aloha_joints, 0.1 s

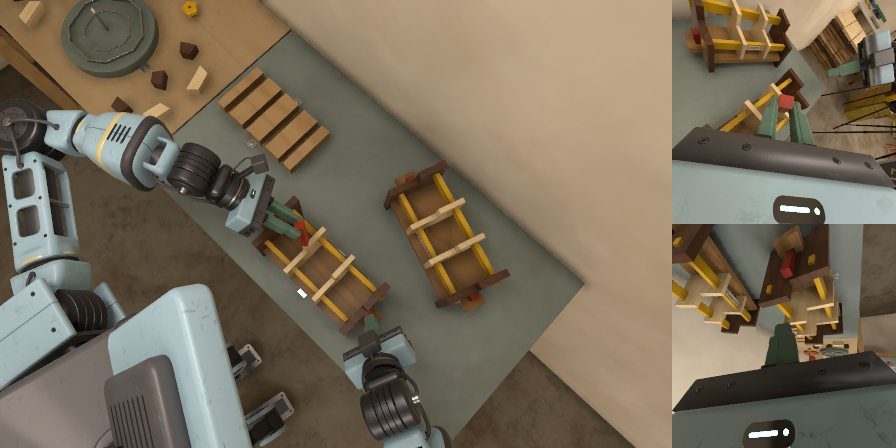R joints 100 40 -68 123 77 -71 -3, 456 -48 238, 32 54 -78, -95 17 -27, 0. L joints 118 75 -90 131 -79 37 18, 444 177 275, 42 -73 -54, -68 -65 34, 17. Torso joints 453. Base. Camera 385 -32 1137, 14 19 -97, 81 -59 0
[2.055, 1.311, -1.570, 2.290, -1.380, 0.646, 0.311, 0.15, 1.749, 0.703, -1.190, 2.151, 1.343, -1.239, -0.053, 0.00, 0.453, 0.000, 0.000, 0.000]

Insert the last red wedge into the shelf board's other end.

[2.064, 1.408, -1.505, 2.231, -1.176, 0.827, -0.027, 0.00, 1.788, 0.646, -1.236, 2.055, 1.412, -1.340, -0.153, 0.00, 0.453, 0.000, 0.000, 0.000]
